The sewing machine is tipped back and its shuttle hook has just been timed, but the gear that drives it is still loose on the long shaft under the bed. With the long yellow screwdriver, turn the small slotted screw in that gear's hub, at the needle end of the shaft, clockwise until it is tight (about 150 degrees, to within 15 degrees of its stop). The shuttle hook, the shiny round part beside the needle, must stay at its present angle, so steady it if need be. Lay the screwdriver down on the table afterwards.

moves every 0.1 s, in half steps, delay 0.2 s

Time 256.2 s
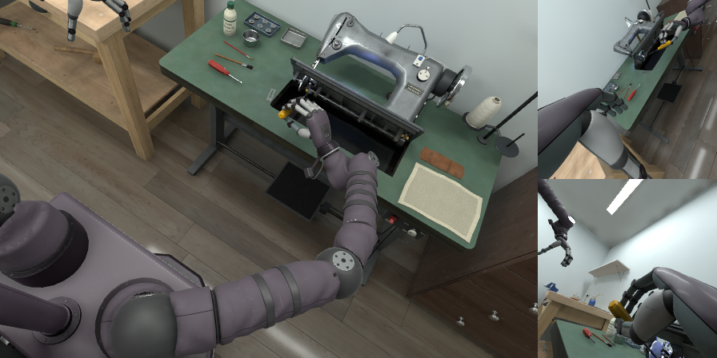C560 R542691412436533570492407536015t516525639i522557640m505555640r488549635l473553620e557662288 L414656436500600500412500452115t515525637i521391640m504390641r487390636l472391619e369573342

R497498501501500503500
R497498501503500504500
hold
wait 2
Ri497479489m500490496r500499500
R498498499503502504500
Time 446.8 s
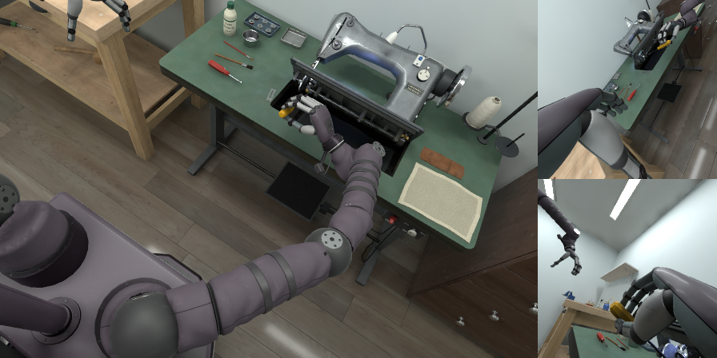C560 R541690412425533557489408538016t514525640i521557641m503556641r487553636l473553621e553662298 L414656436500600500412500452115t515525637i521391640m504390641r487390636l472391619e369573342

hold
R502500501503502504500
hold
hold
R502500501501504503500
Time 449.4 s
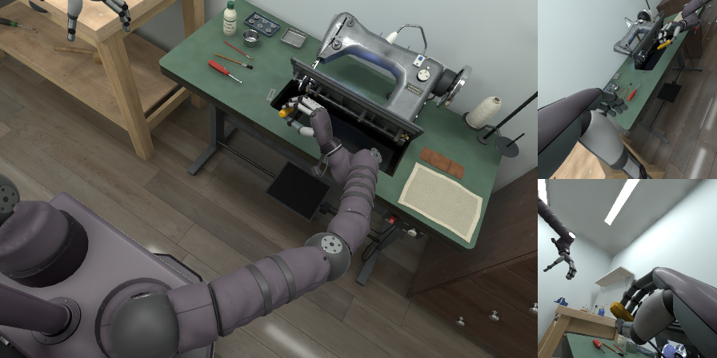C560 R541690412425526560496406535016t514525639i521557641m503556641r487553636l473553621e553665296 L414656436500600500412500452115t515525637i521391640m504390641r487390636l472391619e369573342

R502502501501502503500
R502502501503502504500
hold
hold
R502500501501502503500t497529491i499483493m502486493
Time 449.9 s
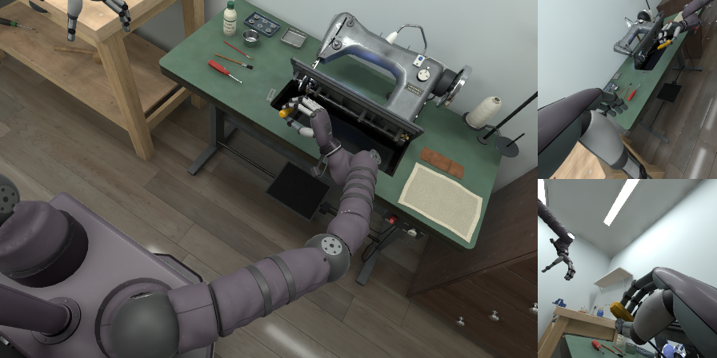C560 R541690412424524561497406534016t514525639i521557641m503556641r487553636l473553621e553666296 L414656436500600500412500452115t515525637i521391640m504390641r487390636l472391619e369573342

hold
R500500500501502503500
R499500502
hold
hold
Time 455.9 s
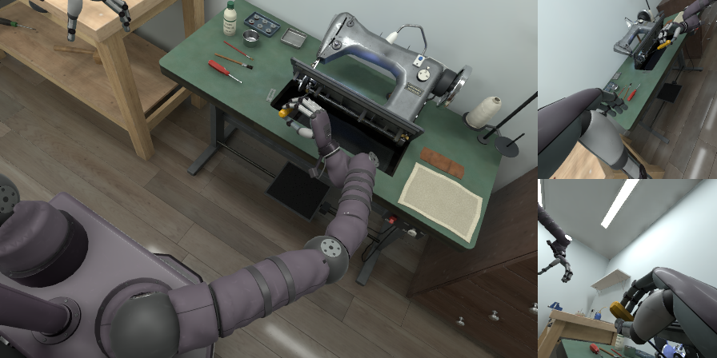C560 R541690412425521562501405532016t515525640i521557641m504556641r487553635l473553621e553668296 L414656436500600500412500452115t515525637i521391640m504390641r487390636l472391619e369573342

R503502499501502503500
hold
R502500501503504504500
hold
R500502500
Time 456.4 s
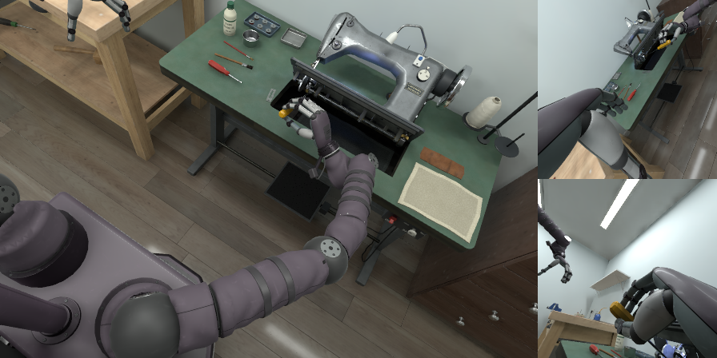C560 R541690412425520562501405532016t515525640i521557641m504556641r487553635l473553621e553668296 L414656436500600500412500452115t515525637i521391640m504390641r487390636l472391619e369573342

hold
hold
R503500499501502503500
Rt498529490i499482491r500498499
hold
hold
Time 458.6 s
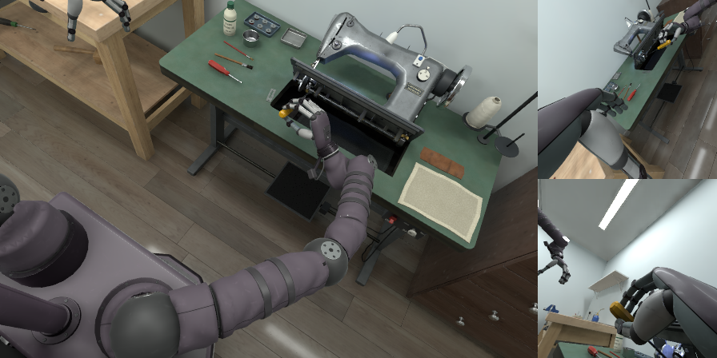C560 R541690412425518564503405531016t514525639i522556641m504556641r487553635l473553621e553669295 L414656436500600500412500452115t515525637i521391640m504390641r487390636l472391619e369573342

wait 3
R502500501497498496500
R502498501496496491500
R499496502491494486500
R499496502490494484500t499530491m501484491r500499500
R499494502490494484500
R498494499492494485500
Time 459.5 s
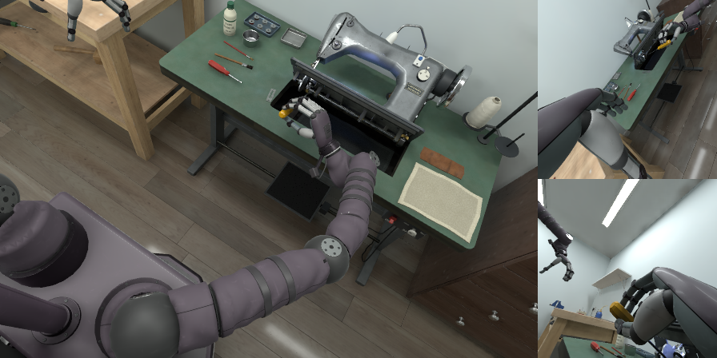C560 R541690412425524561498406534016t515525640i522556640m504555640r487552635l473553621e553667296 L414656436500600500412500452115t515525637i521391640m504390641r487390636l472391619e369573342

R498492495
R494494490
R489490483t499532490i498484493m500486492r500500501
R485488477
R483486471
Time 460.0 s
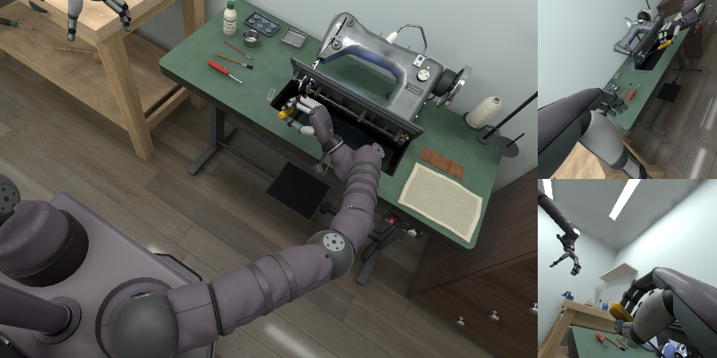C560 R540690411425532558490408538016t514523640i522555639m504554639r487552635l473553621e554661296 L414656436500600500412500452115t515525637i521391640m504390641r487390636l472391619e369573341

R480486469
R485488477t500533489m501487492r500498500
hold
hold
hold
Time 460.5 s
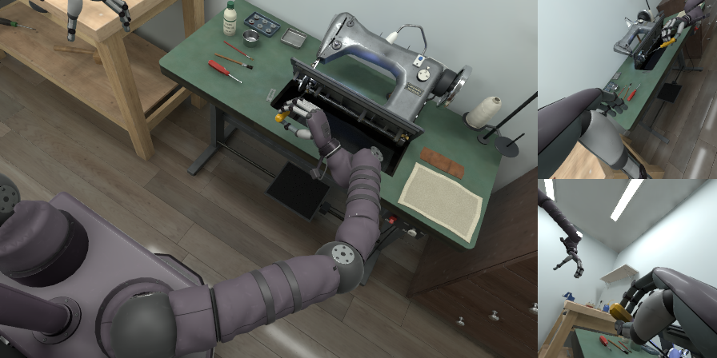C560 R538688406425532558489408538016t514523640i521554639m504554639r487552636l473553621e556659290 L414656436500600500412500452115t515525637i521391640m504390641r487390636l472391619e369573341

hold
hold
hold
hold
Rt501533489i498485494m500487493r501497499
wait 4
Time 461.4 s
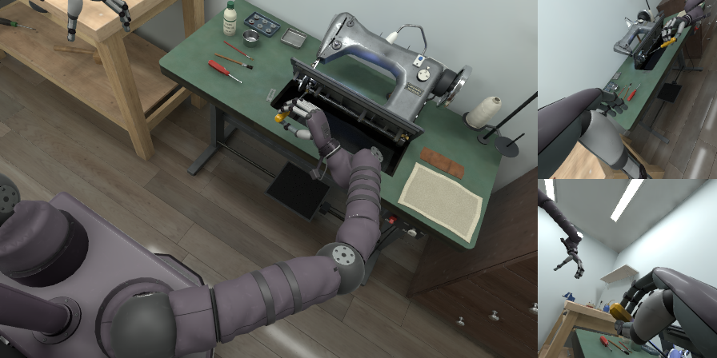C560 R537687406425532558489408538016t514523640i521555640m503554639r487551636l473553621e556658289 L414656436500600500412500452115t515525637i521391640m504390641r487390636l472391619e369573341

hold
hold
hold
hold
hold
hold
hold
hold
hold
Rm502488494
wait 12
Rt502534488i499486494m500489494
hold
hold
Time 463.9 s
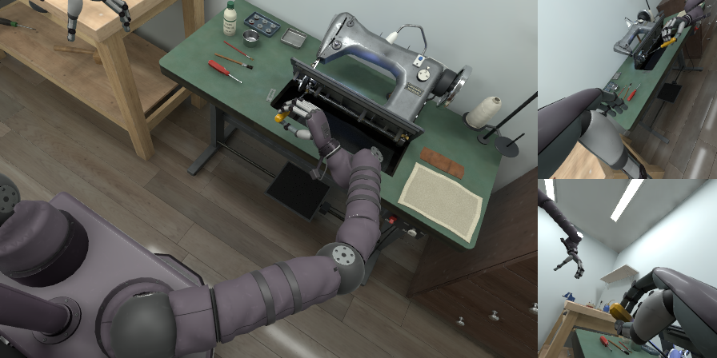C560 R537687406425532558489408538016t514523640i521555640m505554639r487552636l473553621e556658289 L414656436500600500412500452115t515525637i521391640m504390641r487390636l472391619e369573341

hold
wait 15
Rm499489495r500497498
hold
hold
hold
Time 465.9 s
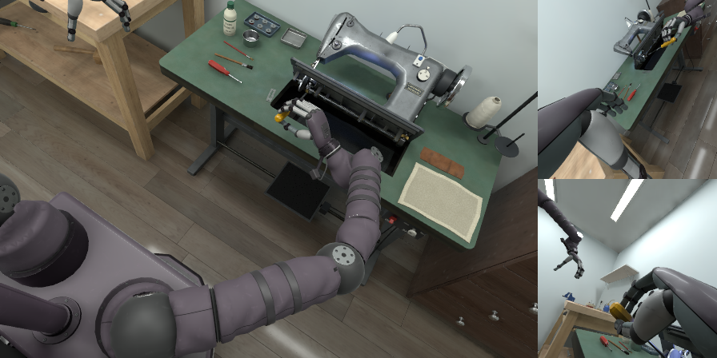C560 R537687406425532558489408538016t515524640i521555640m504554640r487551636l473553621e556658289 L414656436500600500412500452115t515525637i521391640m504390641r487390636l472391619e369573341

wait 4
R490488488495498493500
R480476478490496484500
R467462465484492474500
R456458459482490466500
R448468471482486461500
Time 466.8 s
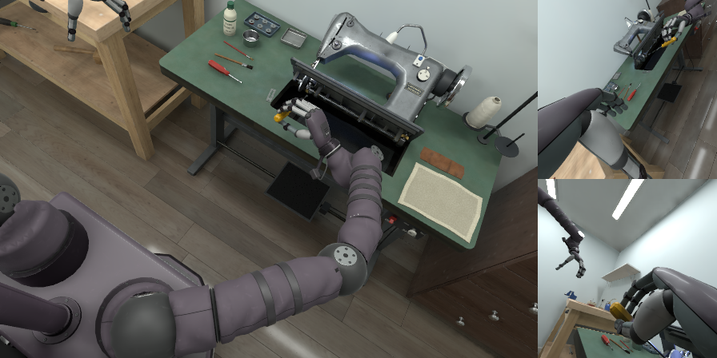C560 R536686405426536556486409540016t515524640i521556640m503554640r487551635l473553621e557655288 L414656436500600500412500452115t515525637i521391640m504390641r487390636l472391619e369573341

R441482487483484459500t500533488r501498500
R435500509485482459500
R429510524487480460500
R425516531490478459500
R423520535490478459500
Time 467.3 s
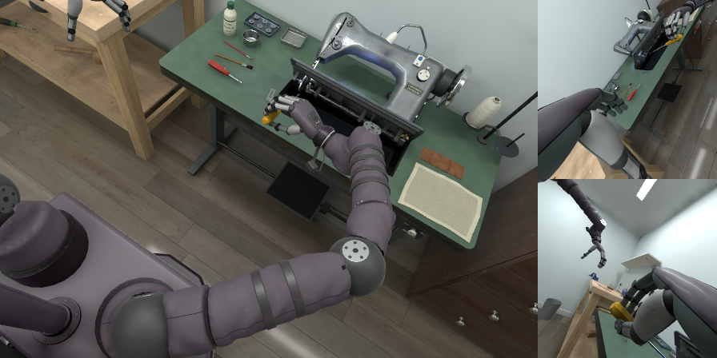C560 R526683400434560544460422547016t514524640i521556640m503555640r487552636l473553621e555635285 L414656436500600500412500452115t515525637i521391640m504390641r487390636l472391619e369573342

R422520536491480457500
R422522536493480458500
R423522539494480456500
R427524541494480456500
R439524547495482457500
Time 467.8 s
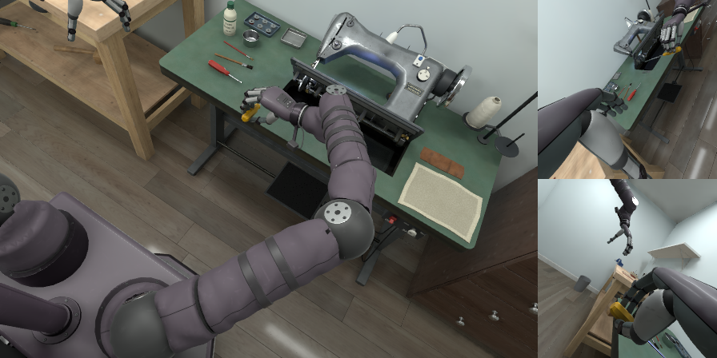C560 R512688406449580530433441544016t514524640i521556640m503555640r487552636l473553621e547624298 L414656436500600500412500452115t515525637i521391640m504390641r487390636l472391619e369573341

R456526554496484455500
R486526565498484456500
R510528575499484454500
R539530586501484455500
R556536592503484459500
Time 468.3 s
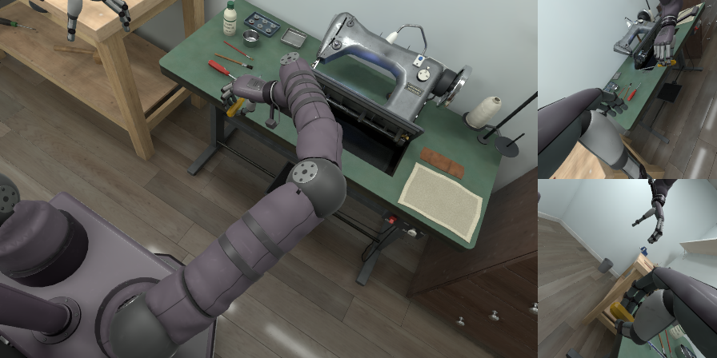C560 R502695417475594521411469534016t514524640i521556640m503555640r487552636l473553621e532619317 L414656436500600500412500452115t515525637i521391640m504390641r487390636l472391619e369573341

R564550590505486464500
R560564579506488471500
R545572553504492479500
R526570527
R511558508t500532489m502489495r500497498
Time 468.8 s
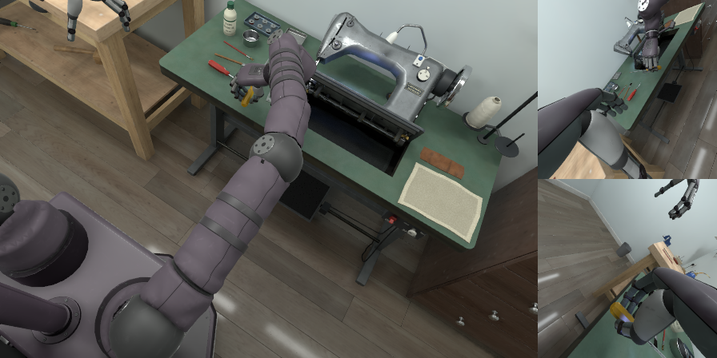C560 R513704434496598522404491525016t514524640i521556640m503555640r487552636l473553621e520631332 L414656436500600500412500452115t515525637i521391640m504390641r487390636l472391619e369573341

R503542499
R501530498
R501524498
R501514498
hold
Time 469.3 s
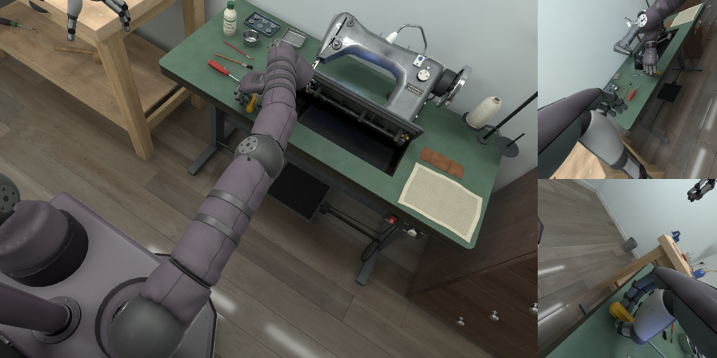C560 R516716438501597522403495523016t514524640i521556640m505555640r487552635l473553621e515643338 L414656436500600500412500452115t515525637i521391640m504390641r487390636l472391619e369573341

hold
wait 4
R500498496
hold
hold
hold
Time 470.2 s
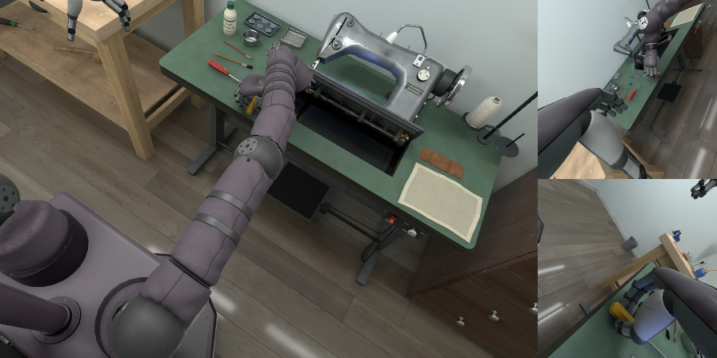C560 R516718438501597523403495523016t514524640i521556640m505555640r487552635l473553621e515643338 L414656436500600500412500452115t515525637i521391640m504390641r487390636l472391619e369573341

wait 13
Ri499486495
hold
hold
hold
hold
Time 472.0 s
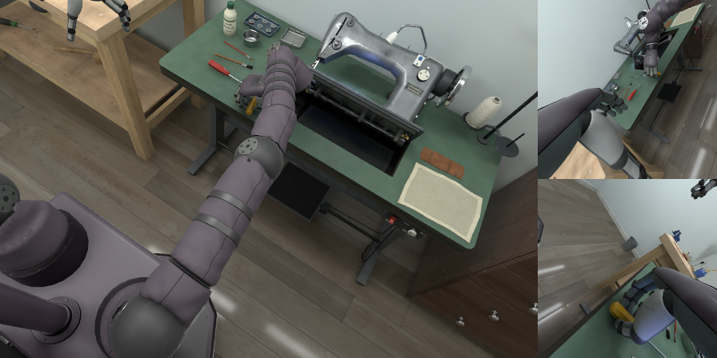C560 R516718438501597522403495523016t514525640i521556641m505555640r487552636l473553621e515643338 L414656436500600500412500452115t515525637i521391640m504390641r487390636l472391619e369573341

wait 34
R501500498
hold
hold
R500500496
hold
hold
hold
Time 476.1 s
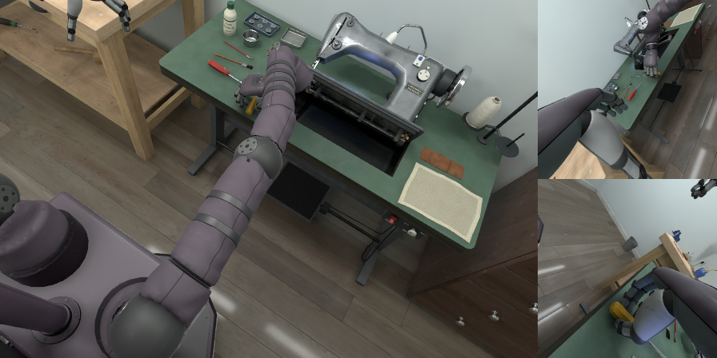C560 R516718438501597523403495523016t514525640i521556641m505555640r487552636l473553621e515643338 L414656436500600500412500452115t515525637i521391640m504390641r487390636l472391619e369573341

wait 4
Rt500522493i500490496m500492496r500498499
Rt500505499i500498499m500498499r500499500
Rt500498500i500502500m500501500r500502500l500502500
Rt500497500i499504500m500503500r500504500l500504500
Rt500494500i500506500m500507500r500509500l500509500
R501500498t500488500i500512500m500513500r501511500l500513500
Rt501488500i500508500m500510500r501512500
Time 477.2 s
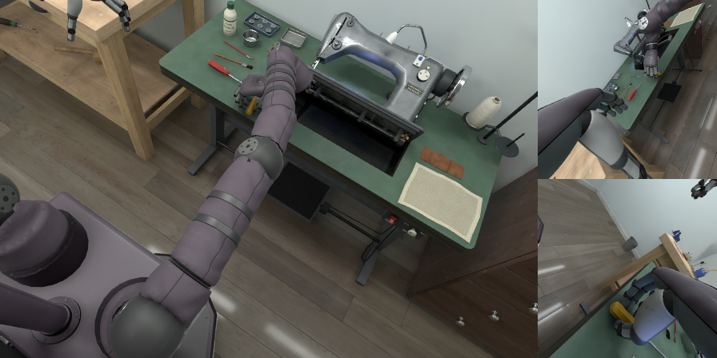C560 R516718438501597523403495523021t514522640i521559641m504557641r487554636l473555621e516643338 L414656436500600500412500452115t515525637i521391640m504390641r487390636l472391619e369573341

Rl500509500
Rt502495500
Rt502497500
R500496496t502498500
R500486496t501500500
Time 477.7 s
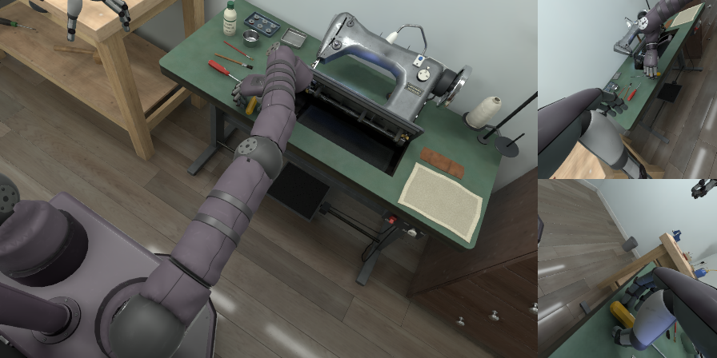C560 R516718438501597523403495523042t514512639i521569641m504570641r487569636l473571621e515644338 L414656436500600500412500452115t515525637i521391640m504390641r487390636l472391619e369573341

R500468496t501501500
R499440497t500503500
R499414497t500493500i500511500m500510500r500511500l500511500
R498392495t499480500i500522500m500520500r500520501l500521501
R499378484t499471500i500531500m500524501r500528500l500531500
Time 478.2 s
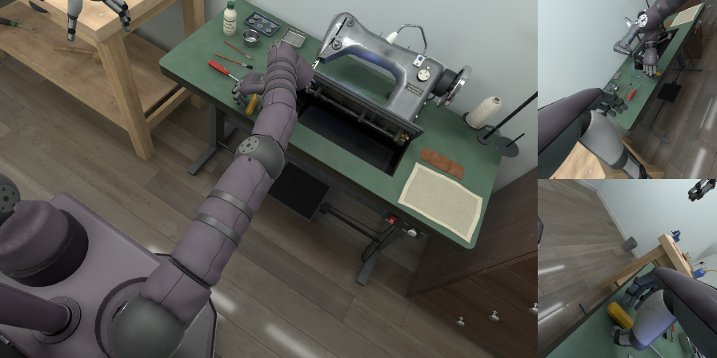C560 R517714438501597523403495523042t516512639i521569641m504570641r487569636l473572621e516641338 L414656436500600500412500452115t515525637i521391640m504390641r487390636l472391619e369573341

R499374459t500474498i500528499m500529499r500521500l499527497
R498380431i500518499r500519499
R499394402t500492498m500511499r500512500
R499408385i500502500
R499416376r500502500
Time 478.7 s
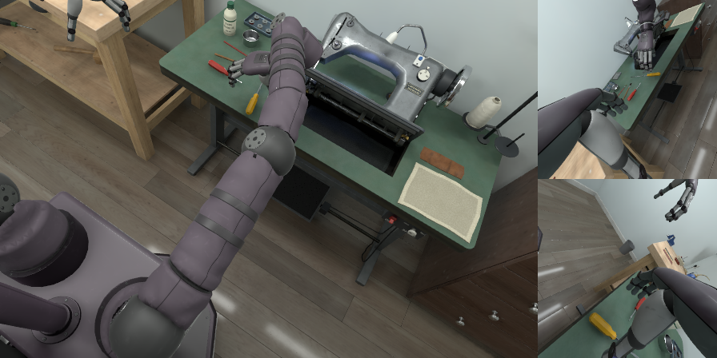C560 R516691434501597523403495523113t515479638i521608640m504607641r487603636l472610619e519625331 L414656436500600500412500452115t515525637i521391640m504390641r487390636l472391619e369573341

R499424380
R498438400
R499454425
R498474456
hold
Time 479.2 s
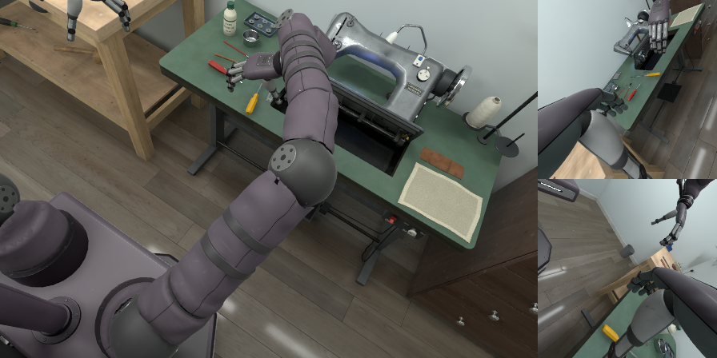C560 R516673409501597523403495523114t515475637i521610640m504609640r487610636l472611618e527599304 L414656436500600500412500452115t515525637i521391640m504390641r487390636l472391619e369573342

hold
hold
hold
hold
hold
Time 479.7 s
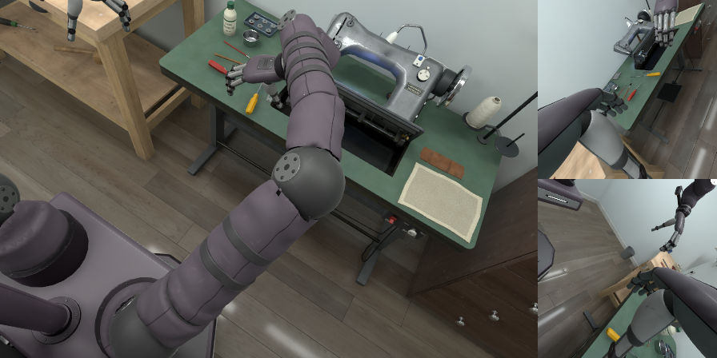C560 R516671405501597523403495523114t515475637i521610640m504609640r487610636l472611618e527598302 L414656436500600500412500452115t515525637i521391640m504390641r487390636l472391619e369573342

hold
hold
hold
hold
hold
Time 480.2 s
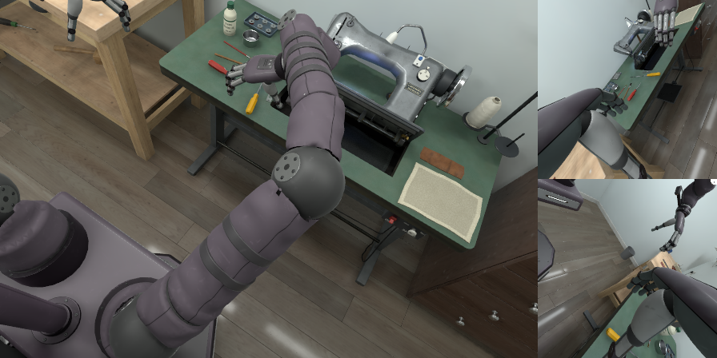C560 R516671405501597523403495523114t515475637i521610640m504609640r487610636l472611618e527598302 L414656436500600500412500452115t515525637i521391640m504390641r487390636l472391619e369573342

hold
hold
hold
hold
hold
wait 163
done
